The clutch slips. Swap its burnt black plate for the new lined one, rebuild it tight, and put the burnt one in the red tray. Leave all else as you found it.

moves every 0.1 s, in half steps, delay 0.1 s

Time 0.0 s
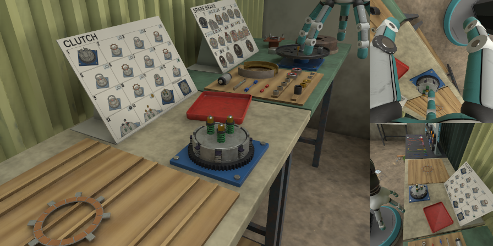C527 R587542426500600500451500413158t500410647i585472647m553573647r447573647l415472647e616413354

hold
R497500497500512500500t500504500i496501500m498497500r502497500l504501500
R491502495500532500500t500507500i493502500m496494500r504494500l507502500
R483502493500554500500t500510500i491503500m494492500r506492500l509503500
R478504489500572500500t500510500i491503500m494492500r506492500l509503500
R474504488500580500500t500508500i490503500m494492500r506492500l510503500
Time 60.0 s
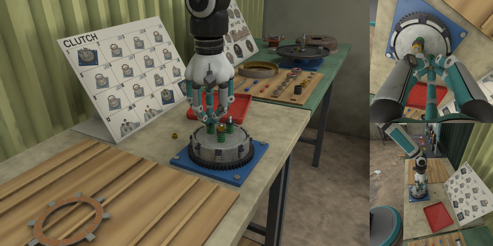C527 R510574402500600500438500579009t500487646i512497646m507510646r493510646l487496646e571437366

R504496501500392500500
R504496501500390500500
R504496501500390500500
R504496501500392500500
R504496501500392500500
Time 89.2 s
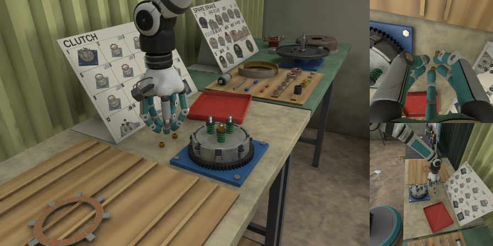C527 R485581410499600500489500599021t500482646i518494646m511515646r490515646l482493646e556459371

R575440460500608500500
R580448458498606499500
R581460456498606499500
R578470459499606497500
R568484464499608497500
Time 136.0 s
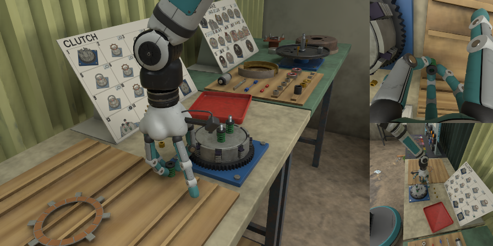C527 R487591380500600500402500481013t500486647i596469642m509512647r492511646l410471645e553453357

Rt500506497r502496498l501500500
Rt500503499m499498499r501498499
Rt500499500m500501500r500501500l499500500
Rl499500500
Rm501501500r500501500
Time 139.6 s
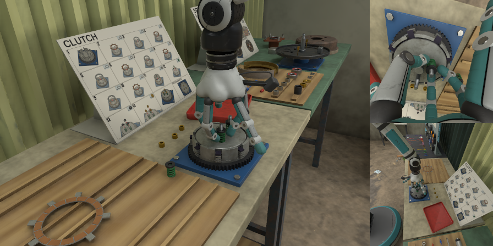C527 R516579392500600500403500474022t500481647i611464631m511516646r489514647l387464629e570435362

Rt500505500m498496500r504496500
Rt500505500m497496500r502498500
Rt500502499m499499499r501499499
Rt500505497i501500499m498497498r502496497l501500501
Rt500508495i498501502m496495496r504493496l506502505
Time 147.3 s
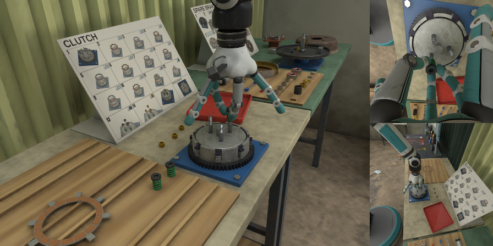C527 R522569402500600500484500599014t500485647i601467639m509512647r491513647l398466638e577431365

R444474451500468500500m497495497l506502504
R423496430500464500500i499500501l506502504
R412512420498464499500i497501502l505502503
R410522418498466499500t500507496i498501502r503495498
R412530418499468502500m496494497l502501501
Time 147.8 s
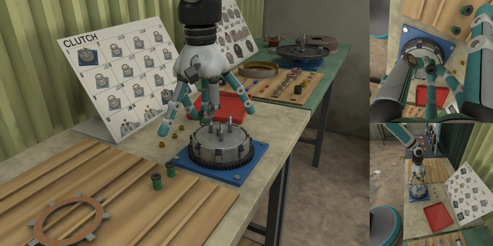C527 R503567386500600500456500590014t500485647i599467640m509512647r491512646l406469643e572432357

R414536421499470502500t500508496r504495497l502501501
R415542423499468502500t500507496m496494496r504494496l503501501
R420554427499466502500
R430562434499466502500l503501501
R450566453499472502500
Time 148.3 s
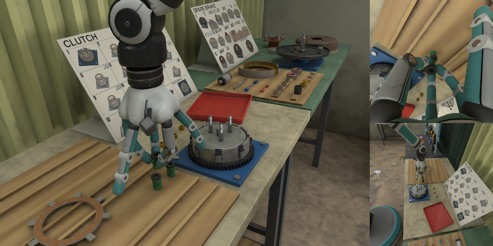C527 R480579365501600500431500573013t500485646i599468640m508512646r491512646l410471645e556446349

R470562474499480502500
R488546490499490502500
R498526499499496502500
R502508501
R504500501
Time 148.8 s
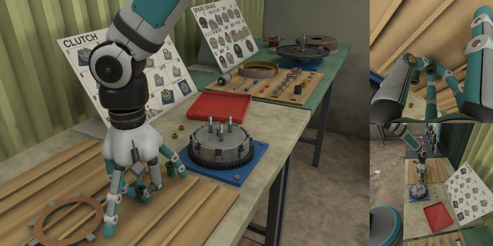C527 R474591360500600500422500563013t500485646i599468640m508512646r491512646l411471645e547458347

hold
hold
Rt500505497m498497498r502497498
Rt500501500m500499500r500499500
Rt500499500m500501500r500501500
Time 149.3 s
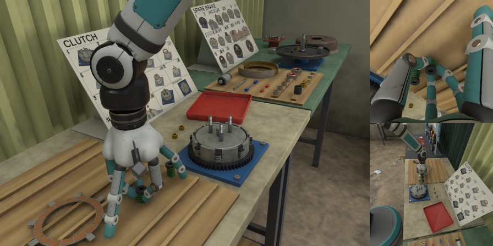C527 R474592360500600500422500563014t500485646i599468640m508512646r491512646l411471645e547458347

Rr500501500
Rt500499499m500501499r499501499
Rm501501500r499501500
Rt500496500m503503500r497503500
R502498501t500495500i506498495m504504500r497504500l489497494
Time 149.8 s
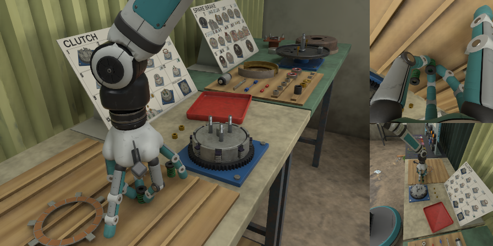C527 R474592360500600500423500563018t500483646i599468640m509514646r490514646l411471645e547458347

Ri507498494r498503500l484495491
Ri508497494l484495490
R502492501i509497493l487495490
R502476501l491497493
R505456504i504499496l494498495
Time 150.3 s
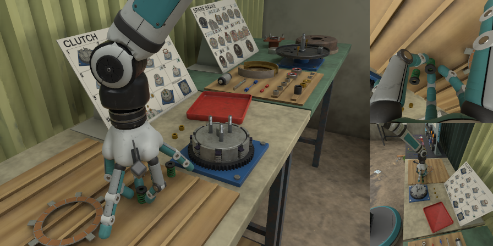C527 R474591360500600500423500563027t500478646i610464632m513517646r488517646l392465633e547458347

R514436510l497499497
R530428526500498500500i503499497
R554430550500494500500l497499497
R573440569500494500500l498499498
R585452579500494500500
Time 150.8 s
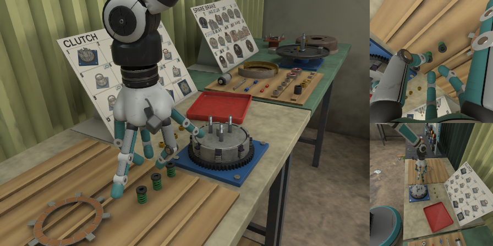C527 R482575368500600500421499561027t500478646i611464631m513517646r488517646l390464632e555446349

R588462580l496499497
R590472582501494498500
R592480583501494498500l498499498
R589488584500494500500
R579502575500494500500
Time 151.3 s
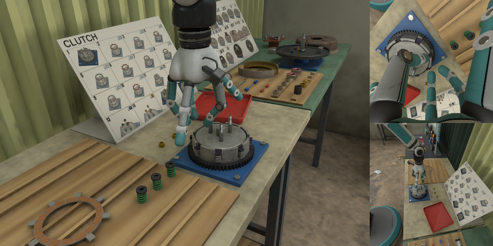C527 R505567389499600500418499557027t500478646i612464630m513517646r488517646l387463629e570433357

R559522554501496498500
R535538530501496498500
R515550511
R506550502
R502538501
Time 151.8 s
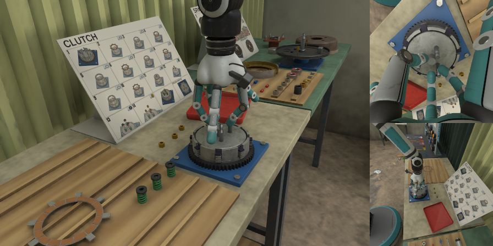C527 R516576399500600499416500554027t500478646i612464630m513517646r488517646l387463629e573434364

R502522501
R502510501
hold
R502498501
hold
Rt500502500i501500499m499499500r501499500
Rt500504500m498497500r502497500
Rt500504500
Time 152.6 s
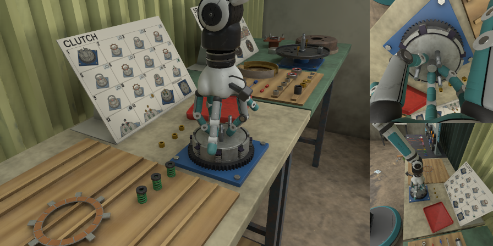C527 R516580399500600500416500554027t500478646i612464630m513517646r488517646l388463629e570437366

Rt500505500m497497500r502497500
Rt500504500m497497500r502497500
Rt500505500m497497500r502497500
Rt500499500m501500500r502497500
Rt500503498m499498498r501498499
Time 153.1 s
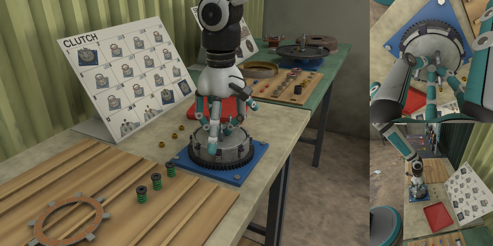C527 R516580399500600500416500554017t500485647i611464631m510514647r491513647l388463629e570437366

Rt500513492i500499500m493490493r506491494l502501502
Rt500522486i497501503m488484488r511485488l505502504
R503490499t500518489i494502505m490486491r509487491l507503506
R502474501i492503506l506502505
R502454501i494502505l506502505
R502438501i494502504r509488491l506502505
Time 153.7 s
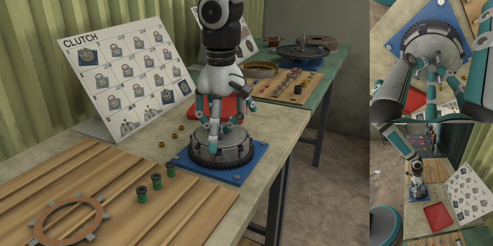C527 R516578399500600500416500554013t500486646i605466636m509513646r492512646l394465635e571436365

R507432504t500519488i494502504m489485490r510486490l506502504
R520434517t500521486m488483488r512485488l505502503
R539448537500498500500t500524484i495502503m487481486r513483486
R564478564i495502503l505502503
R583508582500496500500t500523484l506502503
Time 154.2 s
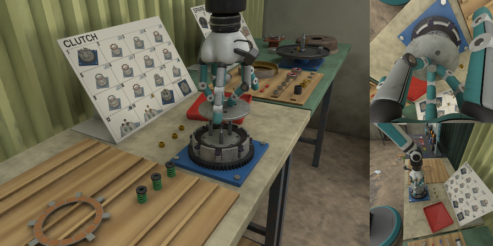C527 R520563403499600500416499554013t500487646i597468641m509513646r492512646l402468641e581428362

R590530589i497501502
R586540587501498498500l504501502
R585548583501498498500m487481485l504501502
R582556580500496500500
R579564577
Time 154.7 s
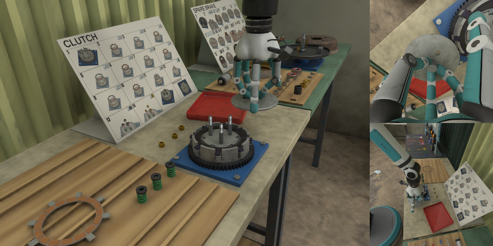C527 R542571425500600499414500552013t500487646i593470644m509513646r492512646l409470644e587431375

R570572570503498499500i501500499
R553574552503498499500
R534566532
R515546513502498501500i498500501
R504528501
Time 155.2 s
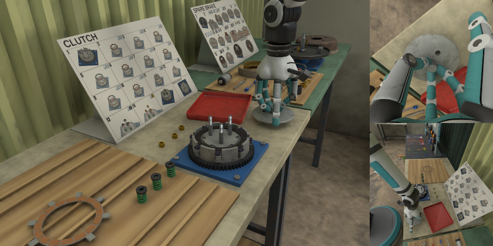C527 R558589441500600499413500550013t500487646i593470644m509513646r492512646l411471645e589443391

hold
hold
hold
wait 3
R501498498
hold
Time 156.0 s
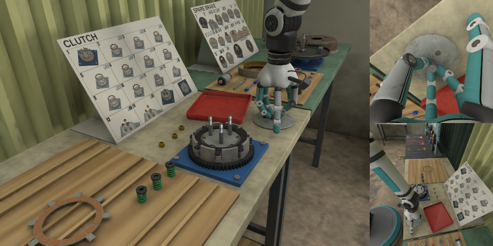C527 R558593441500600500413500549013t500487646i591470645m509513646r492512645l411471645e588445393

hold
Rt500520487m489483488r512486488
Rt500509495m495493496r505494496
Rt500499500m500500501r499500500
Rm500501500
Rm500500499r500501499
Rt500500499m500500499r500501499
Rt500498499m501501499r499502499
Rt500496499m503503499r498503500
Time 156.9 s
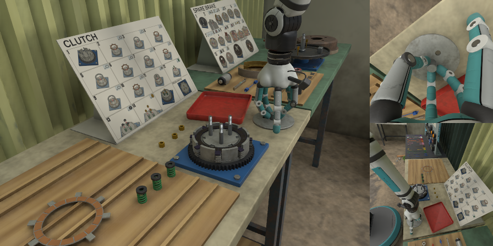C527 R558593441500600500413500549018t500484646i591470645m510515646r490514645l411471645e588445393

Rt500496500m503504500
Ri505498497m502502501l494498497
Rt500498501i512496492r499502501l487496492
R501486498i513496492l484495490
R501472498i513496491r499501501l487496491
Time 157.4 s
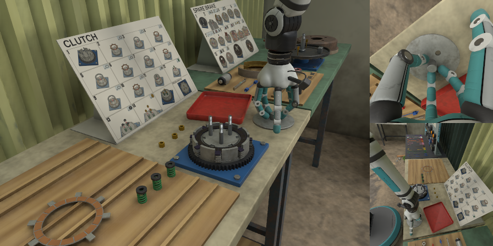C527 R558593441500600500413500549026t500479646i598468640m513518647r488517646l403468641e588445393

R490466486t500499501i511497491l490497492
R473470471500502500500i508498493l492497494
R466480467500504500500t500499500i505498495l494498495
R470492470
R483500480
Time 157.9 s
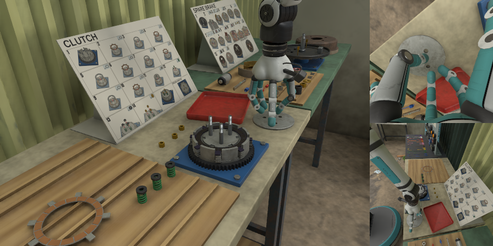C527 R553586436500600500414500550027t500478647i611464630m513518647r487517647l388464630e587441388

Ri501500499
hold
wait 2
Rr500501500
Rt500493503m504506503r496506503
Rt500473506m516522506r484522506
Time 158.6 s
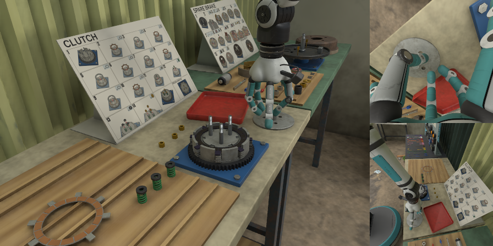C527 R551587434500600500414500551028t500478646i613463629m513518647r487517647l388464629e586440387

Rt500451504m530541504r470540504
Rt500447498m534546497r466546497
Rt500459494m526535494r474535494
hold
hold
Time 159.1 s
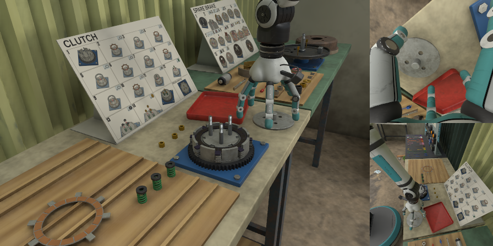C527 R551587434500600500414500551145t500418649i613463629m547565650r453565650l388464629e586440387

Rr498503499
hold
R501498498
R491486489500502500500
R480470477500504500500
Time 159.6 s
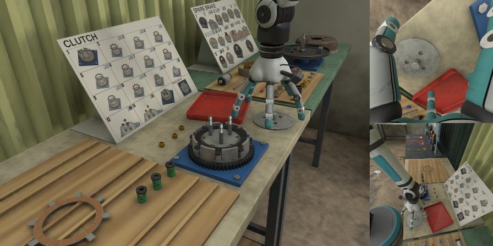C527 R551587434500600500414500551158t500410647i613463629m553572647r447573647l388464629e586440387

R457460455500506500500
R433458433500506500500
R417464418500506500500
R412472412500506500500
R411480410500506500500
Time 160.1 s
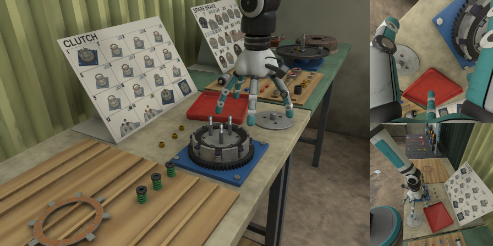C527 R537578421500600500416500555158t500410647i613463629m553572647r447573647l387464629e582435376

R411488410500506500500
R415498415497506501500
R424508426497506501500
R450526451499506502500
R480540477
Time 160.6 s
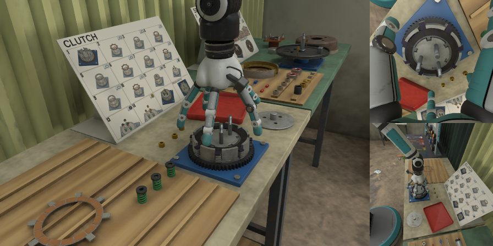C527 R514576398501600500420500560158t500410647i613463629m553572647r447573647l387464629e571436364

R497540495
R502532501
R504518501
R504506501
hold
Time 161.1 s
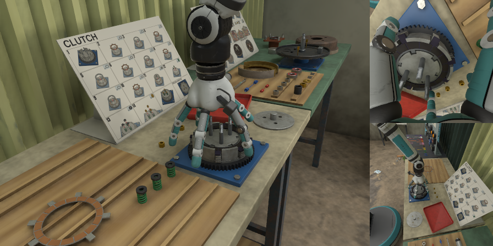C527 R511585395500600500421500561158t500410647i613463629m553572647r447573647l387464629e566441365

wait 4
R504498501
hold
hold
hold
Rt500503500m498498500r502498500
Rt500507500m496495500r504495500
Rt500509500m495493500r506493500
Rt500504499m498497499r502497499
Rt500502500m498498500
Rt500499501m500501500r500498501
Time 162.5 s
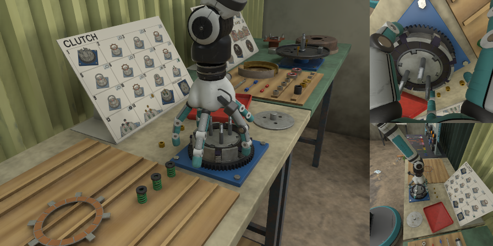C527 R511585395500600500421500561149t500417646i613463629m548566647r452567647l387464629e566441365

Rt500504502i499500501m498496501r504494502l503501502
Rt500509503i497501503m495493502r507491503l506502505
R502492501t500511502i494502505m494492502r507491502l506502505
R502476501t500512502i494502505m495493501r506489502l506502505
R503452505i494502505r505488502l506502505
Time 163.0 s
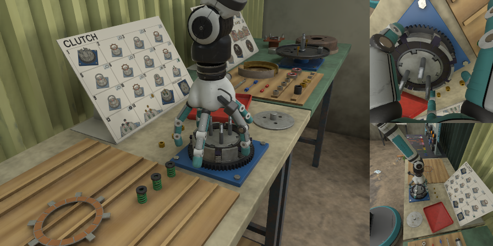C527 R511585395500600500421500561142t500419648i610464631m544560649r453567647l392465633e566441365

R503428511498502499500t500511501i494502505m498497500r506487502l506502504
R503416530498508499500i494502504r505487502l506502504
R503420564500516500500t500510501i494502504r506486502l506502504
R506440596500520500500t500508501i494502504m501501500r504488502l507502504
R506472615500520500500t500505501i494502504m502503499r503490502l507502504
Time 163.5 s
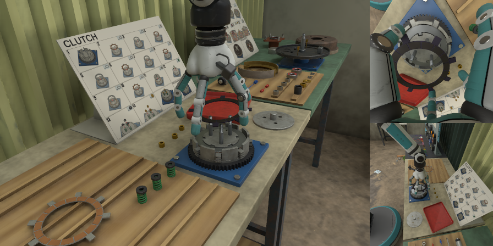C527 R511567402500600500424500565138t500420647i601467638m540556649r453568646l401468640e574434364

R508500624500518500500t500503501i494502504m503505499r501491502l507502504
R508518624500516500500t500502501i495502503m504505499r501493502l502501502
R508528622500516500500t500502500i500500501m503504499r501494501l497499499
R508536618503516499500i505498497r503494501l494498496
R508542616503518499500t500508502m499498501r505492502
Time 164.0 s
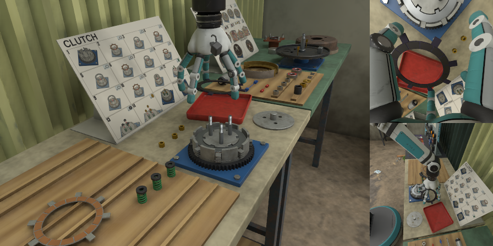C527 R513567434500600499436501577144t500418647i594470643m544561648r451566647l407470643e574444380

R506544609502518501500t500513502i501500499m496494501r507489502l499500499
R504542594501518503500i497501502l503501502
R505530566502516501500i495502503m497496501r506487503l505502503
R504518541502510501500t500510502i495502503l506502503
R501506517r507485503
